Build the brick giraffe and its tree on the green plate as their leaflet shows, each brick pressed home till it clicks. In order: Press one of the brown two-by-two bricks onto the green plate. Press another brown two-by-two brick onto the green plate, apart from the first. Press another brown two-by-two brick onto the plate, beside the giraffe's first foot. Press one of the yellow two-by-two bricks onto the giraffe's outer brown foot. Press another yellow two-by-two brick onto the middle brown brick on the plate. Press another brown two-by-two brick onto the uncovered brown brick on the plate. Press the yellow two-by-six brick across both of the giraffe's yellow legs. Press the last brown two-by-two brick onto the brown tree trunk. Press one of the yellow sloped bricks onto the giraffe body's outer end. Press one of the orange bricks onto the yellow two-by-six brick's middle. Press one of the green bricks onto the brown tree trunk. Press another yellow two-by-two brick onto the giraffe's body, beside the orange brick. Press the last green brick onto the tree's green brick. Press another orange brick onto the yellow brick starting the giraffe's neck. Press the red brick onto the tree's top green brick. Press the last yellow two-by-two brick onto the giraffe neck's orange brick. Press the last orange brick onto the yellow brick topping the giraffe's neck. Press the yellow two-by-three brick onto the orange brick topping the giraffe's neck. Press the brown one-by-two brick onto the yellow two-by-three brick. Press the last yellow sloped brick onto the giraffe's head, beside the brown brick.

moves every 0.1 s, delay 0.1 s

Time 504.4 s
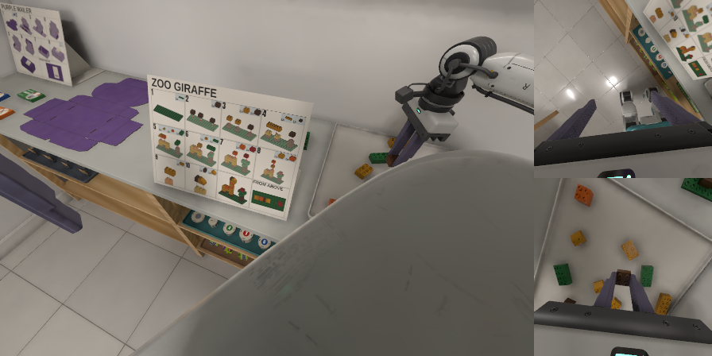C552 R590605351501600500506500600030e628539283 L432554265500600500580500560128e388503207 E463552

R459499530500504501500
R459499531501504500500
R458499531501504500500
R458501530501504500500
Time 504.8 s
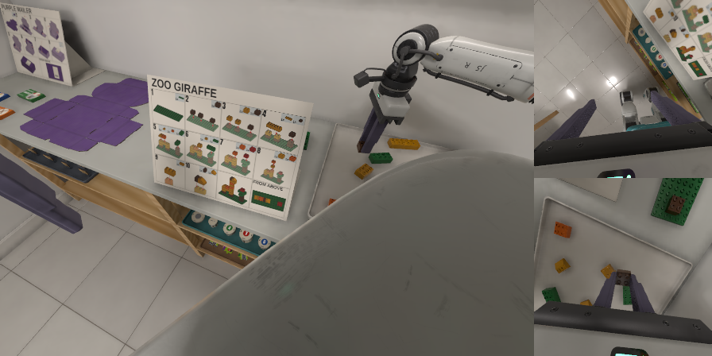C551 R572605364501600499512501599030e620536303 L432554265500600500580500560128e388503207 E463552

R459502530501504500500
R459503531501504501500
R459504531501504501500
R459506530501504500500e462496531 Le500500499
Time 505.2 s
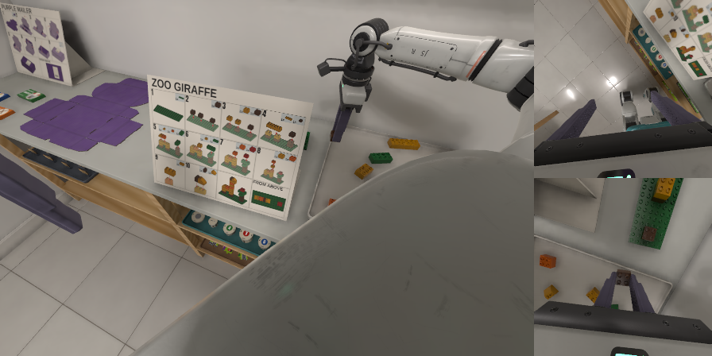C551 R554606378500600499519501598030e606534320 L432554265500600500580500560128e388503207 E463552

R460508529501503500500
R463508528501503500500
R470511523501503500500
R477512517501502500500
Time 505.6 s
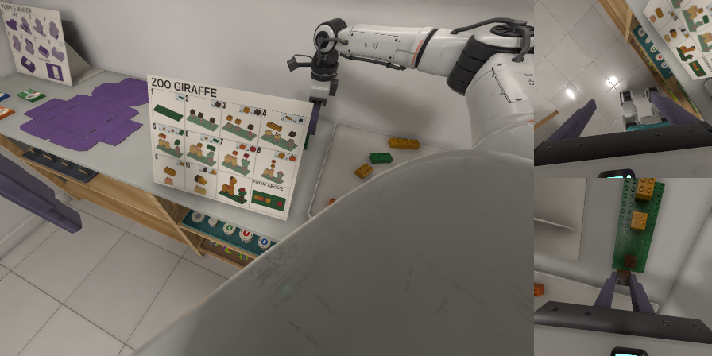C552 R537609390501600499524501597030e588533333 L432554265500600500580500560128e388502207 E463552

R486512511501501501500
R493510506501501501500
R498506502
hold
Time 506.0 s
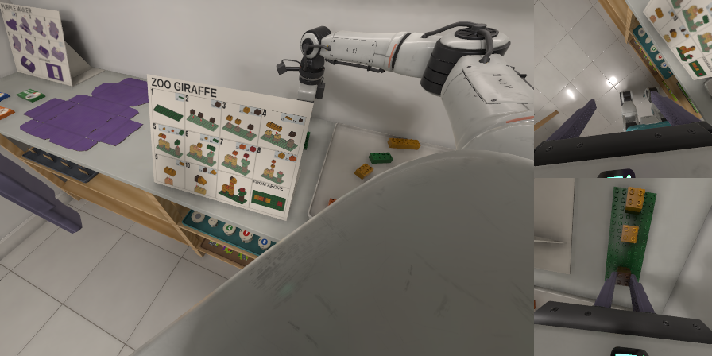C552 R532614394500600500526500597030e579535337 L432554265500600500580500560128e388502207 E463552

hold
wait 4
R501500500
R501501500499499499500
R501503499
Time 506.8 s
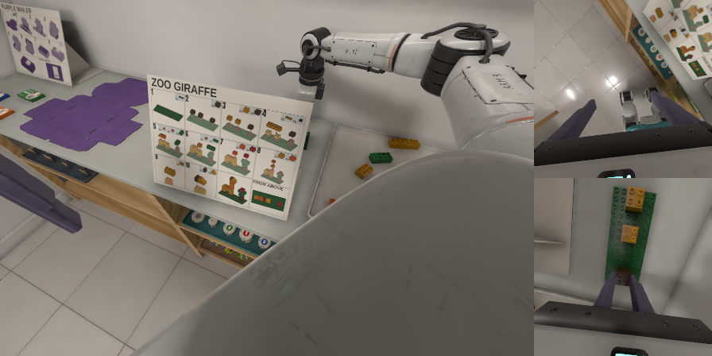C552 R532614394500600500526500597030e580535337 L432554265500600500580500560128e388502207 E463552

R500505499500500500500
R500507500
R501509500
R501512500
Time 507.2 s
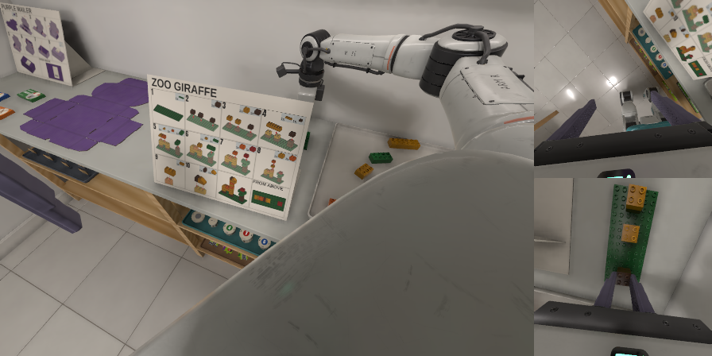C551 R532615394500600500525500597030e579536337 L432554265500600500580500560128e388502207 E463552

R501513500
hold
R501514500
hold
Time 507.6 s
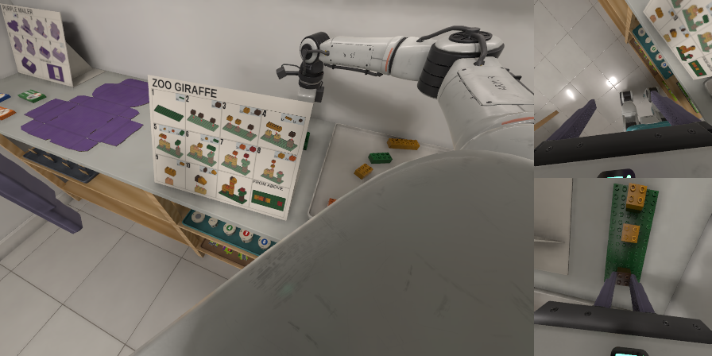C551 R532616394500600500525500597030e579536338 L432554265500600500580500560128e388502207 E463552

hold
R501508500
R500504500500500500512
R500503500
hold
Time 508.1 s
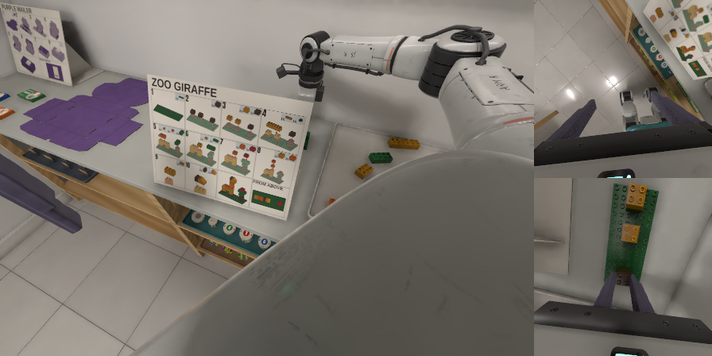C551 R532616394500600500525500597031e579536337 L432554265500600500580500561128e388502207 E463552

hold
R500498500
R502493500500501500500
R506487499500503500500
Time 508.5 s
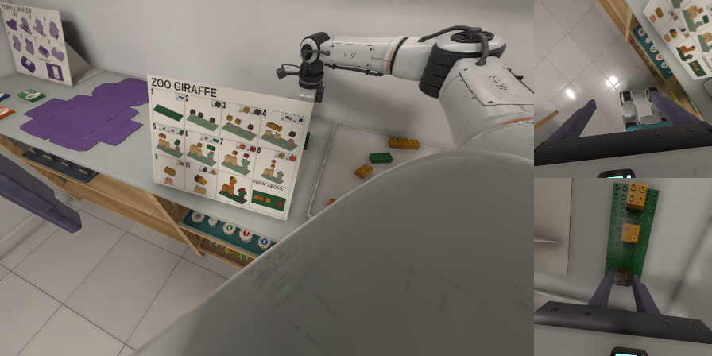C551 R532616394500600500525500597042e579536337 L432554265500600500580500560128e388502207 E463552

R515484498501507502500
R524483497501511503500
R532485495501515504500
R536488495502517504503
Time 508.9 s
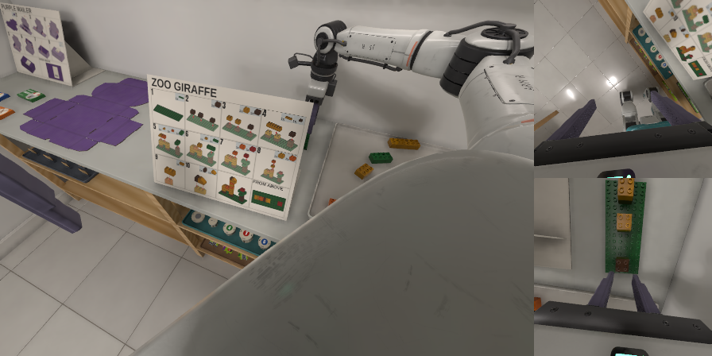C551 R540609393497600501538500593042e586534334 L432554265500600500580500560128e388502207 E463552

R538491495502517504500
R537493495502517504516
R537494495502518504500
R538495495502518503517
